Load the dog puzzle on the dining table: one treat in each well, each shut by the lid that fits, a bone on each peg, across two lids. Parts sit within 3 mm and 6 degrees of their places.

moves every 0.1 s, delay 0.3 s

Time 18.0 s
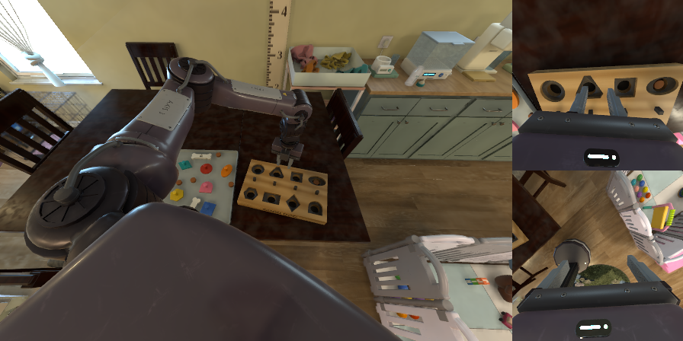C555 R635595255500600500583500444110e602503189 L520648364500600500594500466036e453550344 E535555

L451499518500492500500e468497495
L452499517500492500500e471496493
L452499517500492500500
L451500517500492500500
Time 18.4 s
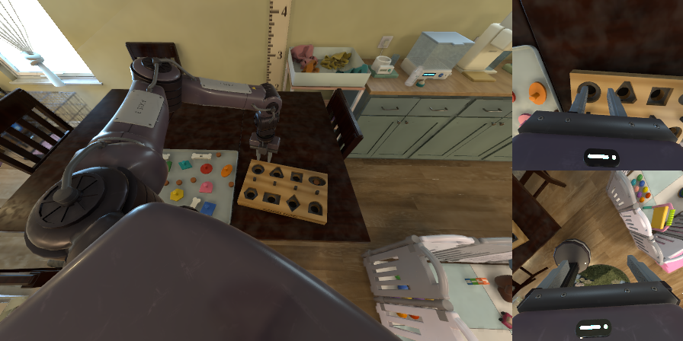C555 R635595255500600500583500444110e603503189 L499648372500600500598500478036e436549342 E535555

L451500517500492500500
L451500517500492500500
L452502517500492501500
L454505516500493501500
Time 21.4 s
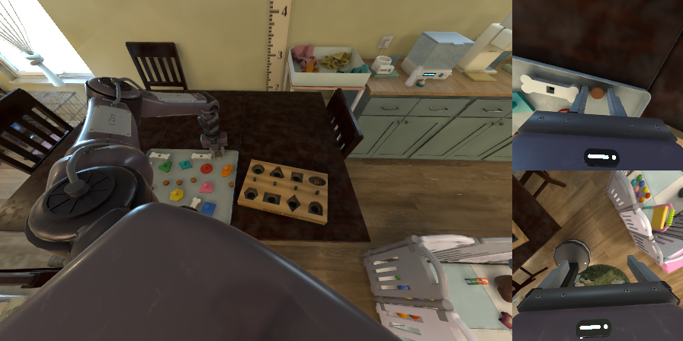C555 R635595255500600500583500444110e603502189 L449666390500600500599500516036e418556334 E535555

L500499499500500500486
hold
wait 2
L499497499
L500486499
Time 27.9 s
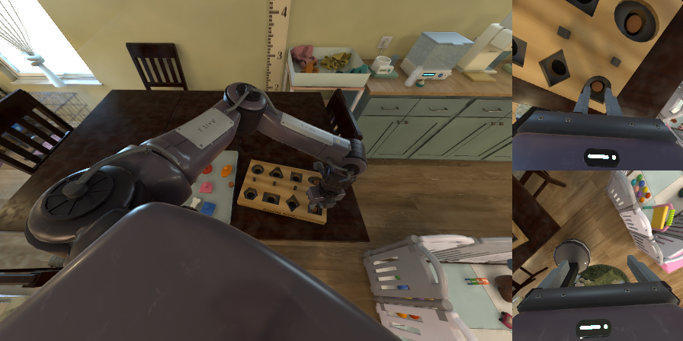C555 R634595255500600500583500444110e602503189 L555655319500600500599500516027e488558335 E535555

L491490502500499500509
L481481504
L467483509e473486514
L456490512500499500500e466481515
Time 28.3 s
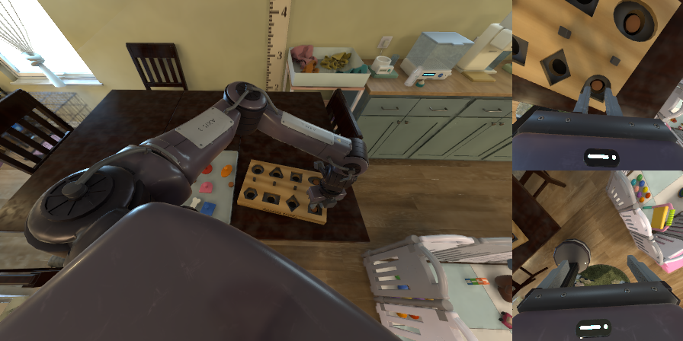C555 R634595255500600500583500444110e602503189 L552652320500600500599500517027e486557336 E535555

L450496513e460484514
L449499513500499500500
L448500513
L449499513
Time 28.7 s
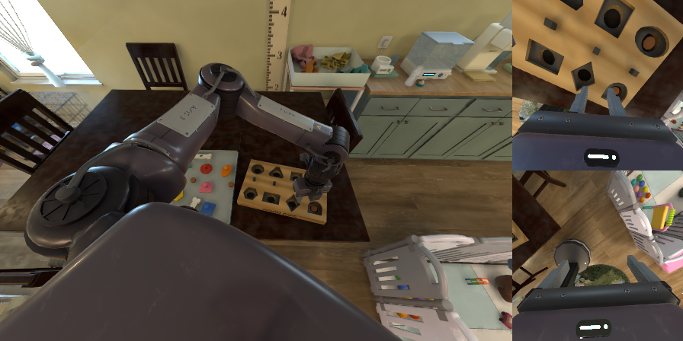C555 R634595255500600500583500444110e602502189 L537648324500600500598500518036e471550342 E535555

L448500513500499500500
L448500513
L448499514500499501500e451496494
Re501499504 L448499514
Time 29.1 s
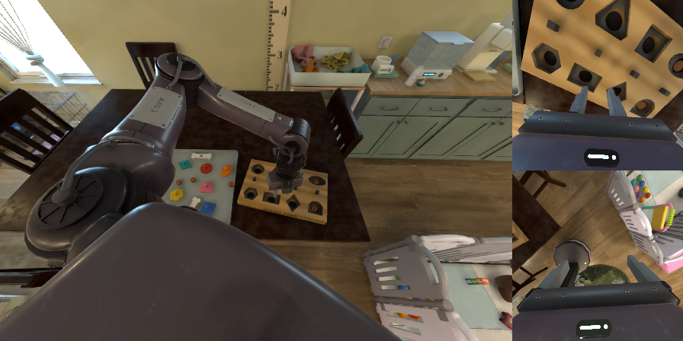C555 R635594255500600500583500444110e602502189 L514648329500600500598499519036e448548344 E535555

L449500513500499500500
L449501513
L449499514
L448500513500499500500
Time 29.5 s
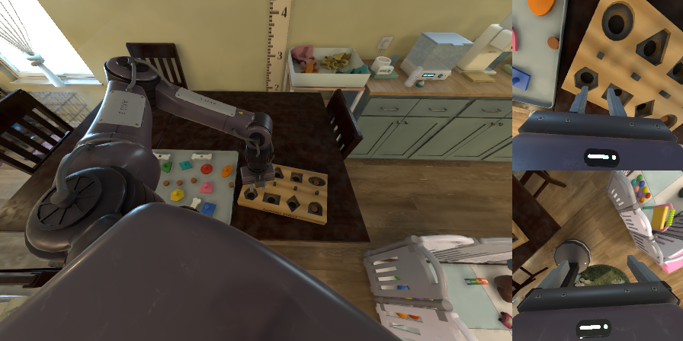C555 R635595255500600500583500444110e603503189 L492648335500600500598500520036e425548338 E535555

L449499513
L449499513500499501500
L450500513
L450500513500499500500
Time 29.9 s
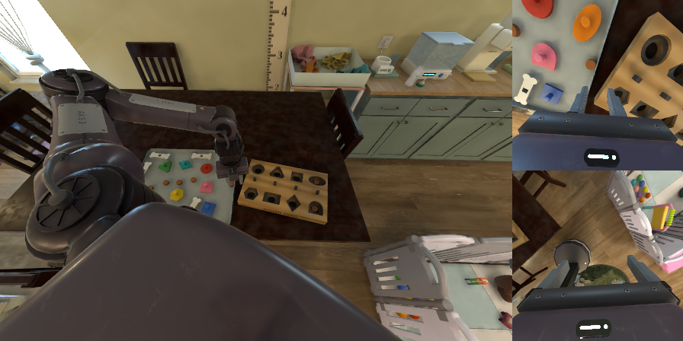C555 R635595255500600500583500444110e603502189 L470648341501600500598499521036e404550325 E535555

L449501514
L450502513
L452504512500499501500e487505476
L456507511
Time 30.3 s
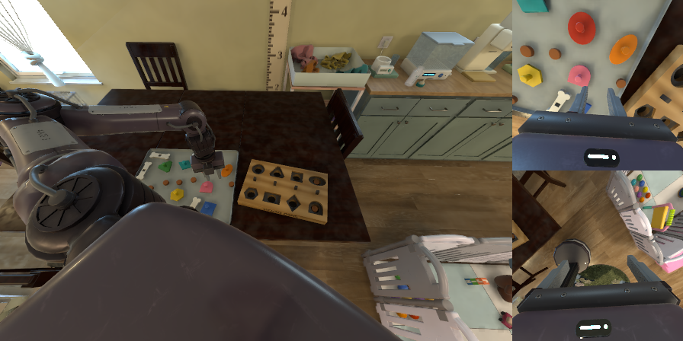C555 R635595255500600500583500444110e603502190 L448648347501600500597500522036e390552309 E535555

L465510509501499500500
L475512506
L486511503
L495508501500499501500
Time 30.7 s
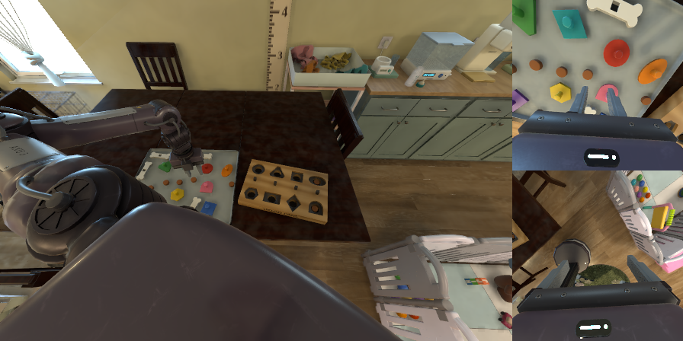C555 R635595255500600500583500444110e603502190 L429651352500600500597500524036e386553300 E535555

L499504499
hold
hold
hold
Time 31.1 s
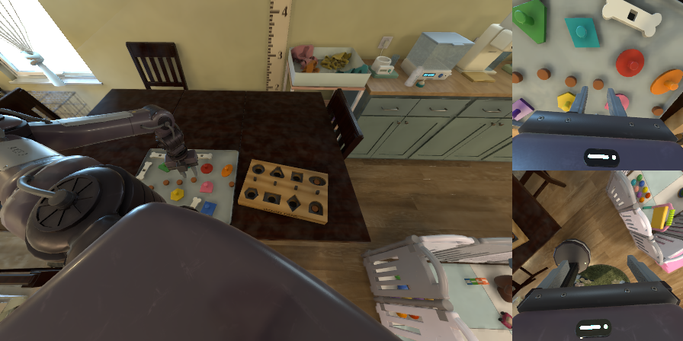C555 R635595255500600500583500444110e603502190 L425655353500600500597500525036e386553301 E535555

hold
hold
L502499499
hold
hold
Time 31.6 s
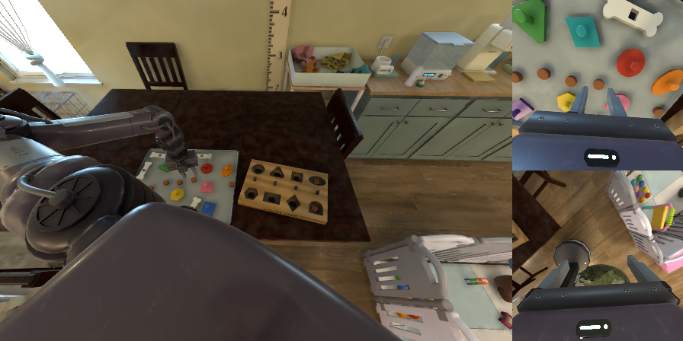C555 R635595255500600500583500444110e603502190 L425655353500600500597500525036e386553301 E535555

hold
L500509499
L500517499
L499519499
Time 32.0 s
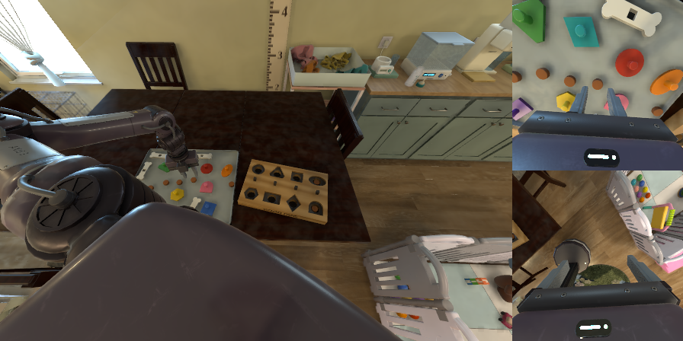C555 R635595255500600500583500444110e603502190 L425655353499600500597501525036e386553301 E535555

L499517499
L500512498
L500507498
hold
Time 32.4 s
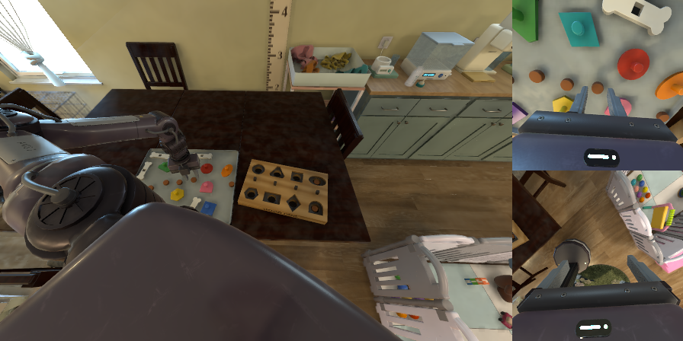C555 R635595255500600500583500444110e603502190 L425663353499600500597501525036e388552305 E535555

hold
hold
hold
L501499499500500499486
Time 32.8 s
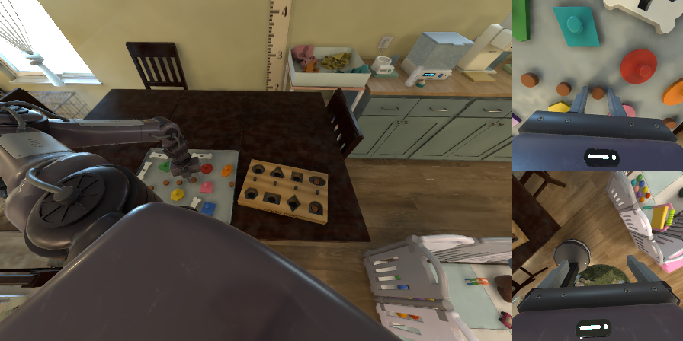C555 R635595255500600500583500444110e603502190 L425665353499600500597501525036e388552306 E535555

hold
hold
hold
hold
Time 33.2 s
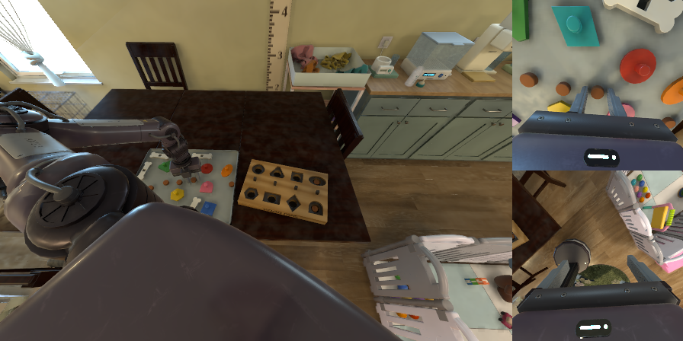C555 R635595255500600500583500444110e603502190 L426665353500600500597500525036e388552305 E535555

hold
L499493499
L500480499
L507468499500497500500
L517462499500491500500
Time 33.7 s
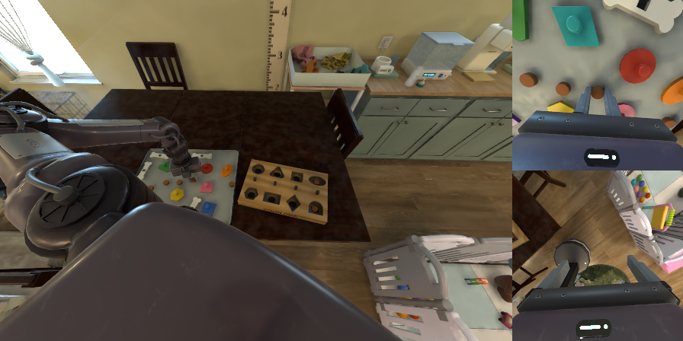C555 R635595255500600500583500444110e603502190 L425665353500600500597500525023e388552305 E535555

L530467499500487501500
L544478499500486501500
L553489499500487500500
L556496500500487500500
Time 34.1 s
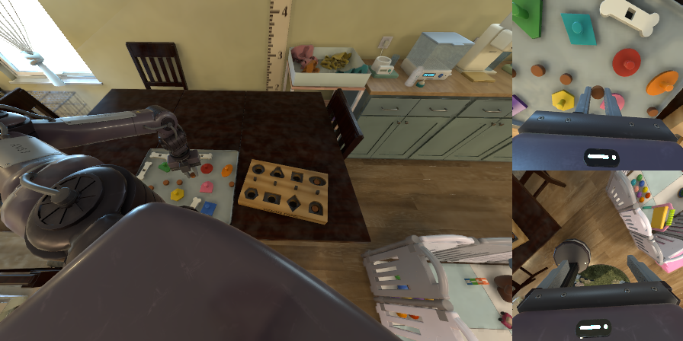C555 R635594255500600500583500444110e604502190 L431651354500600500594500534023e387552303 E535555

L555499499500486500500
L554499498500486500500
L554499498500486499500e541496538
L555499499500486499500e544496535
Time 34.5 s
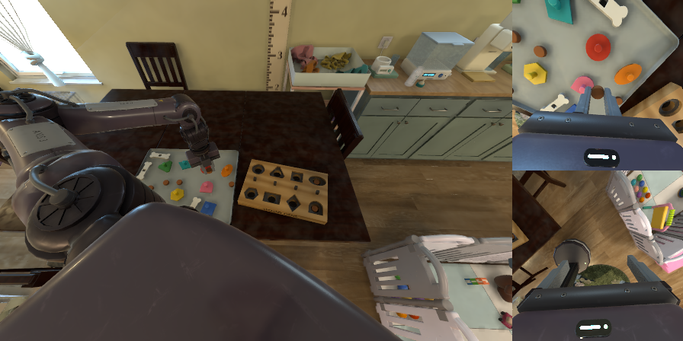C555 R635595255500600500583500444110e603502190 L453647354499600500586500552023e398551319 E535555

L555499500500486500500e548497532
L554500499500486500500
L555499499500486499500
L555499499500486499500
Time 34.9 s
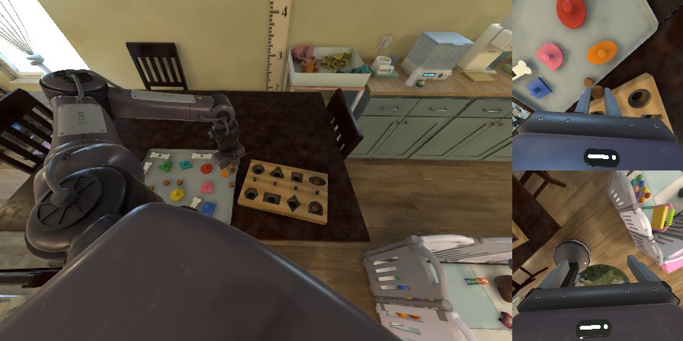C555 R635595255500600500583500444110e603503189 L478647354500600500573500569023e416549334 E535555

L554499499500486500500
L554499499500486500500
L554499500501486500500e556504506
L554499499501486500500e557498501
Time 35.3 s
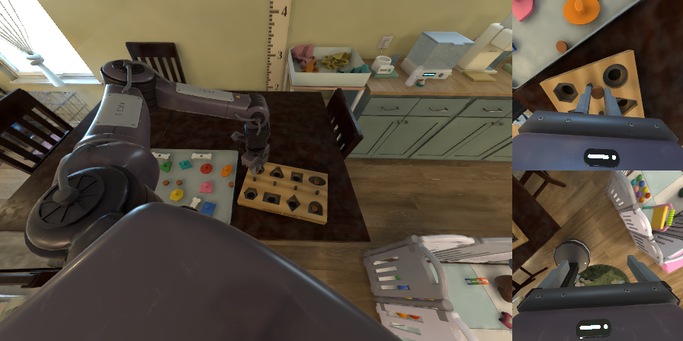C555 R635595255500600500583500444110e603502189 L502647354500600500557500582023e438551342 E535555

L552502500500487499500e556496497
L547506500500487499500
L537513500501490499500
L522519499
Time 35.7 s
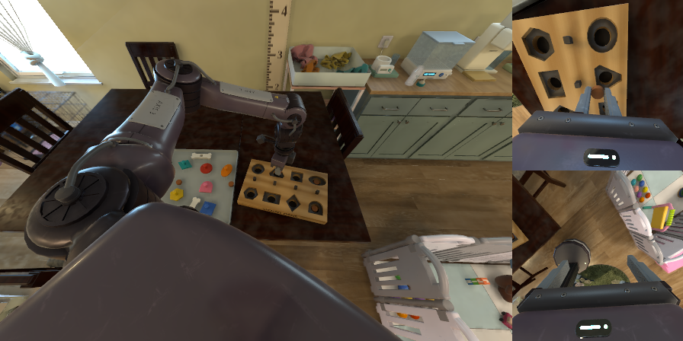C555 R635594255500600500583500444110e602502189 L526647354499600500538500593023e461550343 E535555

L510518500
L502513500
L498507500500500500500
L498502500
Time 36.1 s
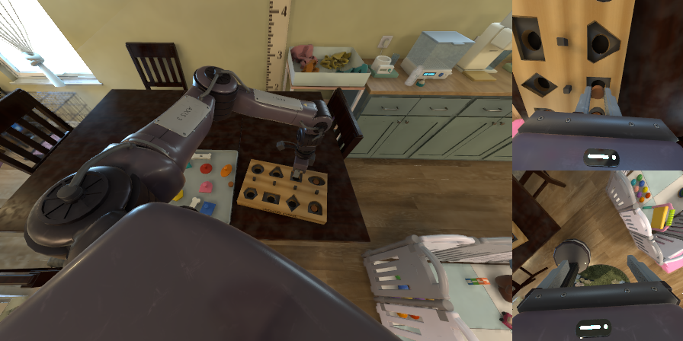C555 R634595255500600500583500444110e602502189 L540654355500600500527500596023e474555341 E535555

hold
hold
hold
hold
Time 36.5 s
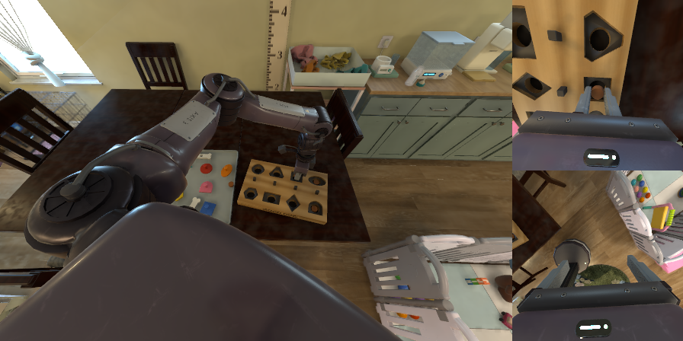C555 R635594255500600500583500444110e602502189 L541657355500600500527500596023e475557340 E535555

L497499500
L496499500
hold
hold
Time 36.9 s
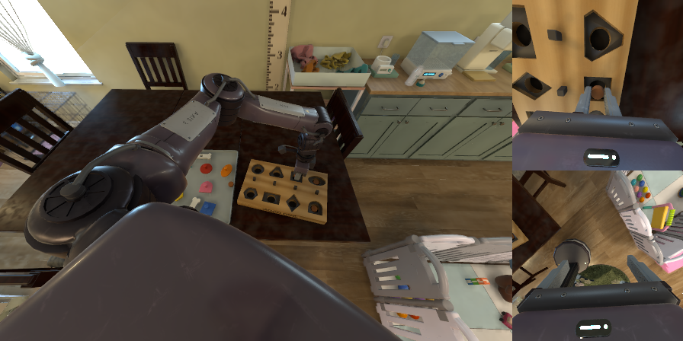C555 R635595255500600500583500444110e602502189 L541657355500600500527500596023e475557340 E535555

hold
L499500500
L499501499
L499503499
L499504499
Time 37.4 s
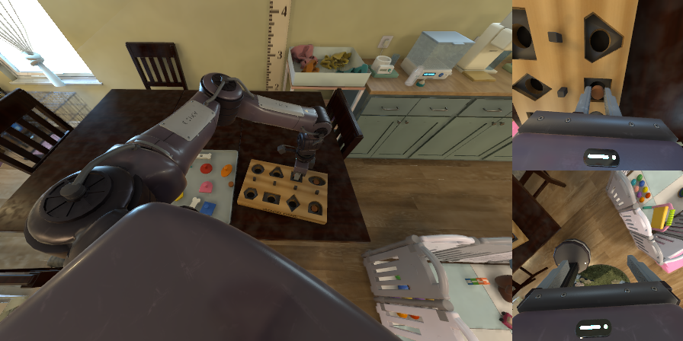C555 R635595255500600500583500444110e602502189 L541657355500600500527500596023e475557340 E535555

L498505499
L498505499
L499503500
L499501500
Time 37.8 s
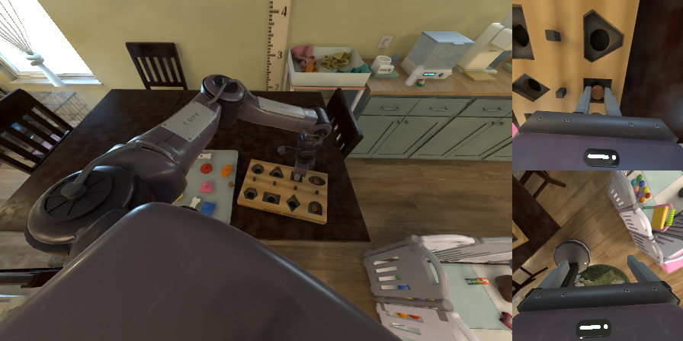C555 R635595255500600500583500444110e602502189 L541659355500600500527500596023e475558340 E535555

hold
hold
hold
L498499499500500500503
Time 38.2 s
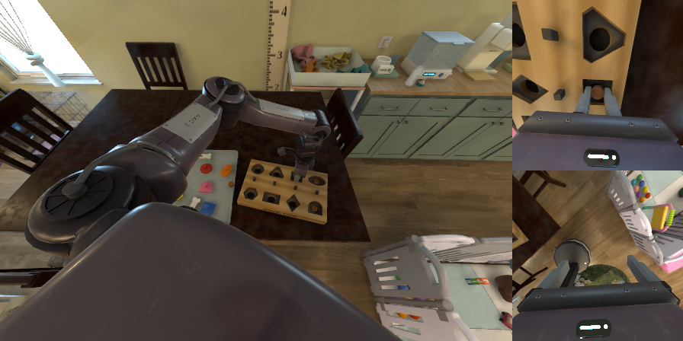C555 R635595255500600500583500444110e602502189 L541660355500600500527500596023e475558340 E535555

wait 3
L498495500
L498487500
L499485500
L499488499
L498493499
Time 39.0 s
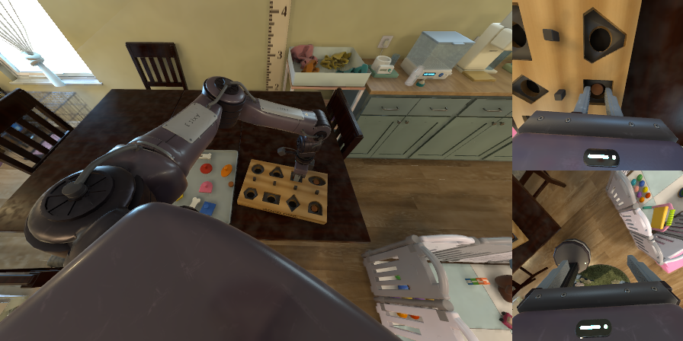C555 R635595255500600500583500444110e602502189 L541658355500600500527500596026e475557340 E535555

hold
hold
L491490499500499499510
L481481498500497499500
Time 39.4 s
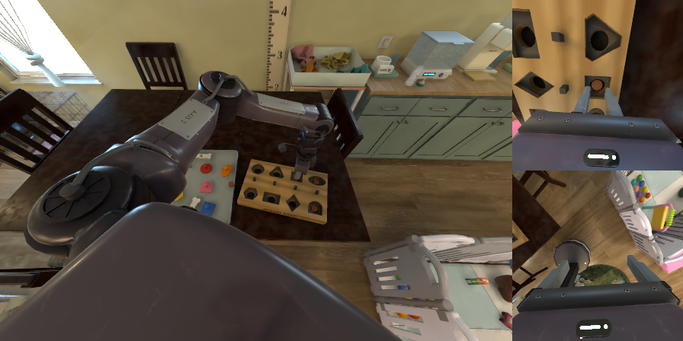C555 R635595255500600500583500444110e602502189 L541654355500600500527500596026e474556341 E535555

L467483497500496500500e469489507
L456491496500496500500e462492507
L451496495500496500500e458494505
L450499495499496500500e457498502
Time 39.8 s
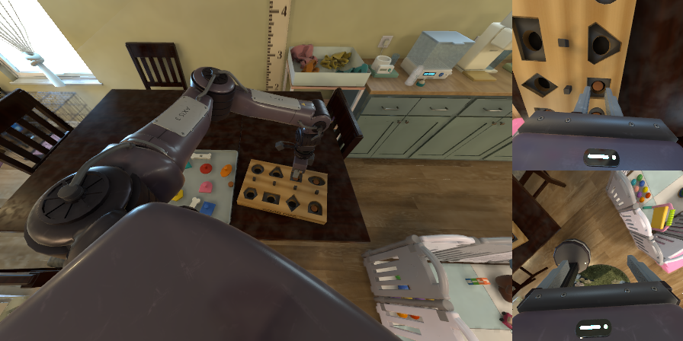C555 R634595255500600500583500444110e602502189 L535649354500600500524500597032e464552343 E535555

L451499496499496500500
L451500496500497500500
L451500495500497501500
L451500495500496501500
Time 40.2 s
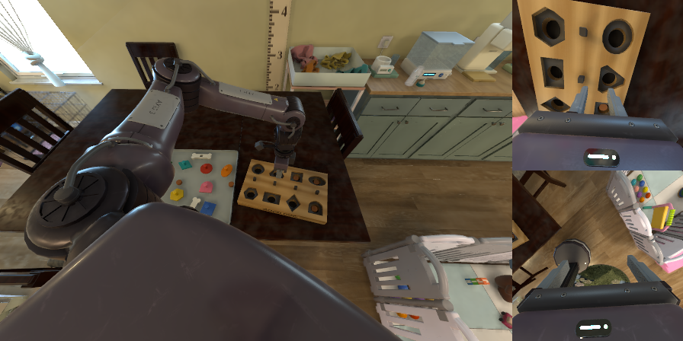C555 R635595255500600500583500444110e603502189 L512648352501600500517500598036e444551343 E535555

L451501495500496500500
L451502495500496500500
L451505495500496500500
L454507495499496500500
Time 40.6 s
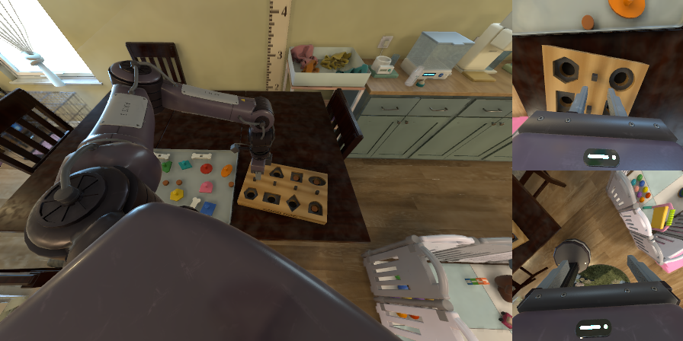C555 R635595255500600500583500444110e603502189 L494648350500600500513500599036e424551338 E535555

L464510496500496500500
L475512497500497500500
L486512498500497501500
L494509499500496501500
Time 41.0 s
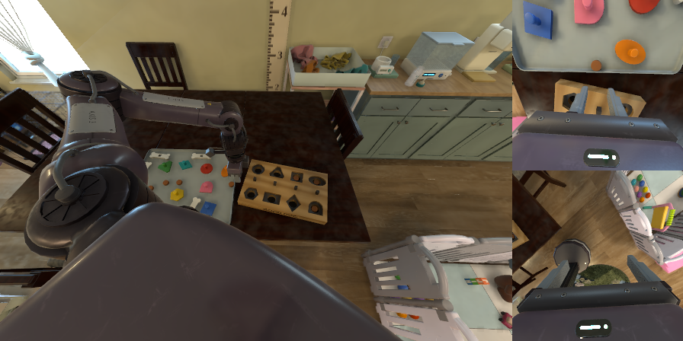C555 R635595255500600500583500444110e603502189 L474651349500600500506500600036e408552329 E535555

L499504499
hold
L499499499
hold
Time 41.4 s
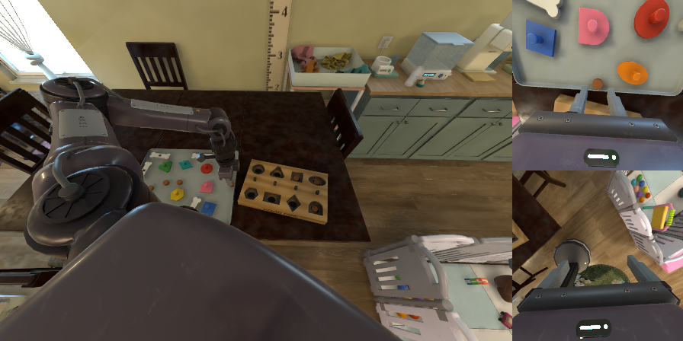C555 R635595255500600500583500444110e603502189 L469656348500600500502500600036e406553327 E535555

L499501499
L498508500
L497516500
L498519500e507502506
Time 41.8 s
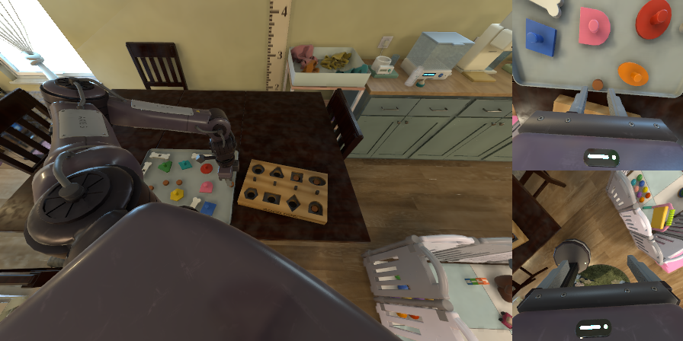C555 R635595255500600500583500444110e603502189 L469656348500600500501500600036e406553327 E535555

L499517499e507501506
L499511499
L499507498
hold
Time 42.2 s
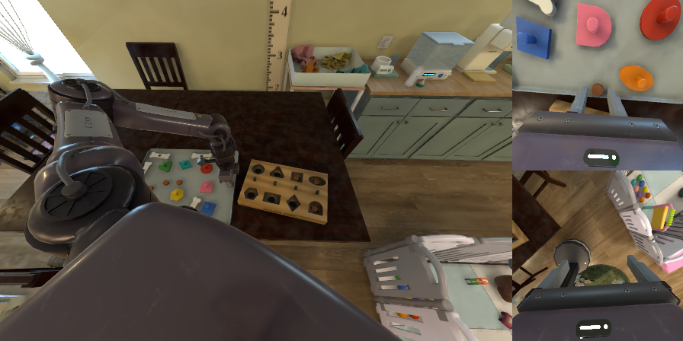C555 R635594255500600500583500444110e603502189 L468663348500600500501500600036e408553329 E535555

hold
hold
hold
hold
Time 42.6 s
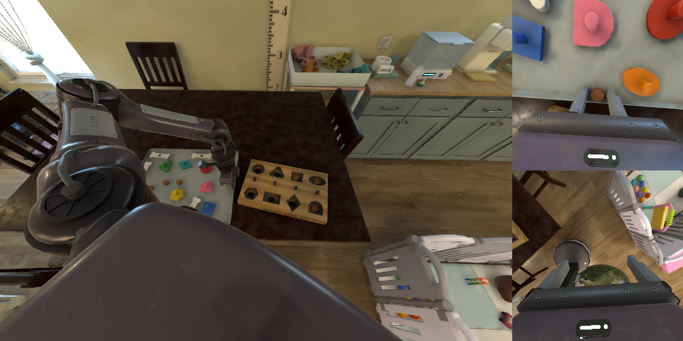C555 R635594255500600500583500444110e603502189 L468665348500600500501500600036e409554329 E535555

L500500499
hold
L500499499
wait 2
L500500499500500499485
hold
L499499499
hold
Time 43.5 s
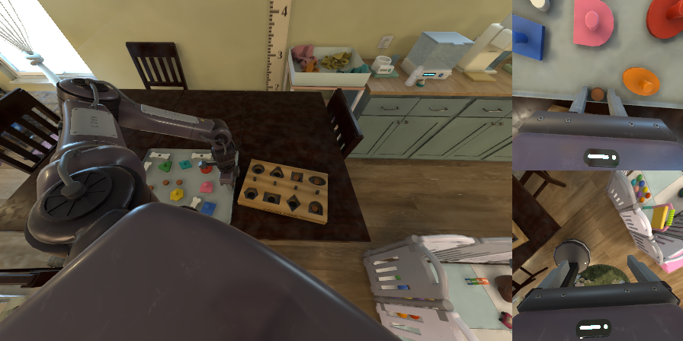C555 R635594255500600500583500444110e603502189 L468665348500600500501500600036e409554329 E535555

hold
hold
L499498499
L500487499
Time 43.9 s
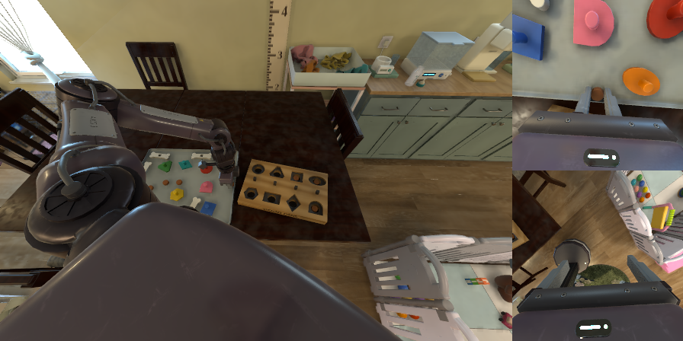C555 R635594255500600500583500444110e603502189 L468665348500600500501500600023e409554329 E535555

L502474499
L509465496500502500500
L518464491500504501500
L530472487500505501500
L539483485500505500500
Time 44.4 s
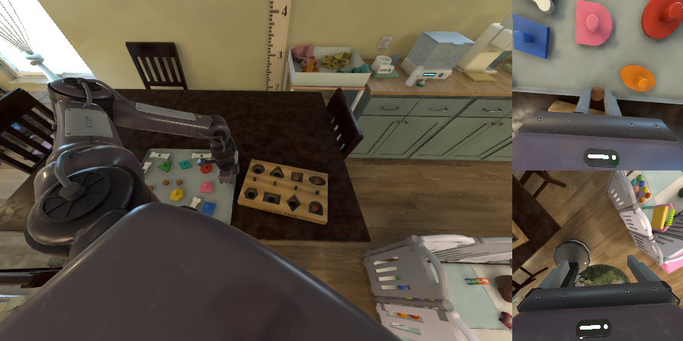C555 R635594255500600500583500444110e603502189 L469658348500600500502500600023e407552327 E535555

L543492484500505500500e538495523
L543498482500505500500
L543499482500505500500
L542500482500505500500
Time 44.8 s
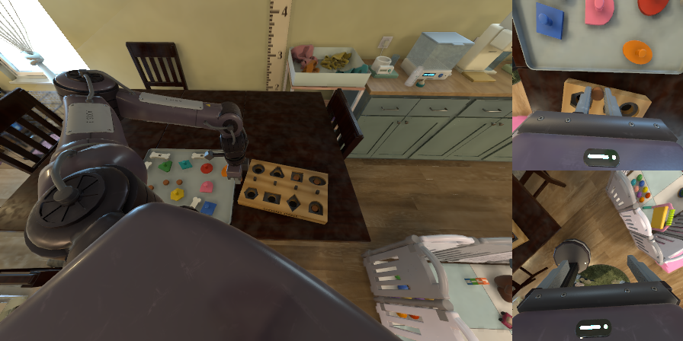C555 R635595255500600500583500444110e603502190 L486647342500600500510500599023e418550335 E535555

L543499483500505499500
L542500482500505499500
L542499483500505500500e549502506
L542500483500505500500e549499503
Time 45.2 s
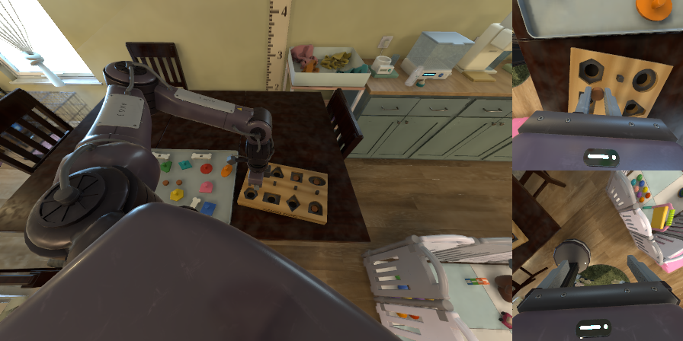C555 R635595255500600500583500444110e603502189 L502647335500600500517500599023e437551342 E535555

L542504483500504499500
L539510484500504499500
L527516489500503500500
L515519494
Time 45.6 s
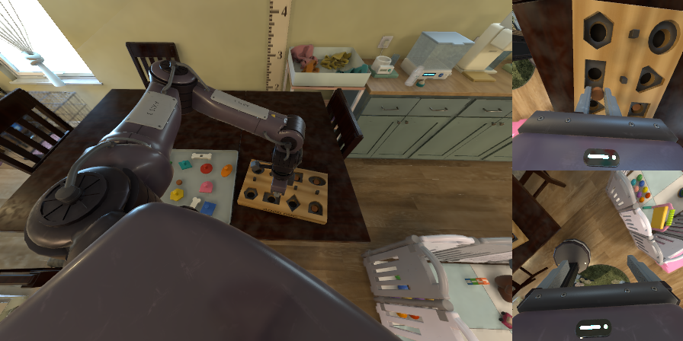C555 R635595255500600500583500444110e602502189 L524648327500600500525500597023e457552344 E535555

L505516497
L499510499
L498505500
hold
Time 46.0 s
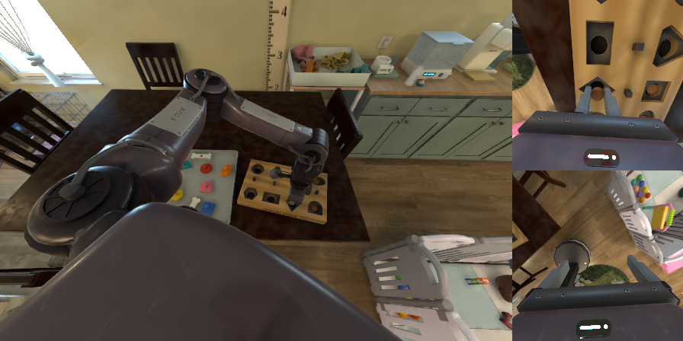C555 R635595255500600500583500444110e602502189 L532655324499600500527500596023e467557342 E535555

hold
hold
hold
L498500500
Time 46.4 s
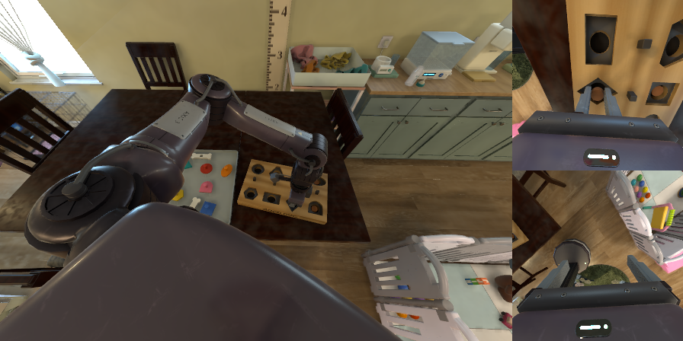C555 R635595255500600500583500444110e602502189 L533657324500600500527500596023e468558342 E535555

L499501500
L499503499
L499504499
L498505500
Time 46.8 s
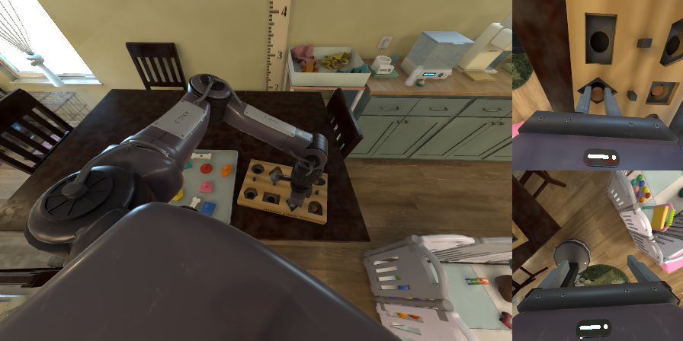C555 R635595255500600500583500444110e602502189 L533657324500600500527500596023e468558342 E535555

L498505500
hold
hold
hold
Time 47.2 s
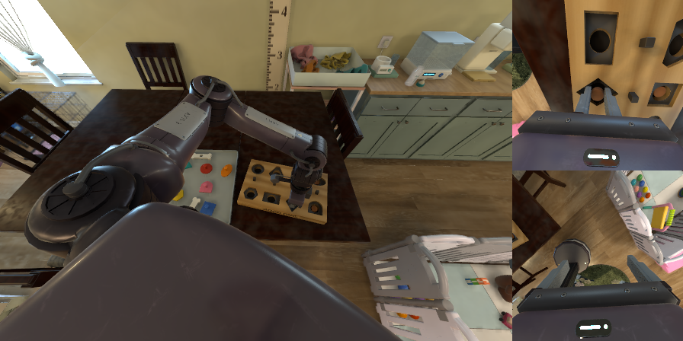C555 R635595255500600500583500444110e602502189 L533659324500600500527500596023e468559342 E535555

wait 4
L498499500500500500503
hold
hold
hold
L499496499
L498488499
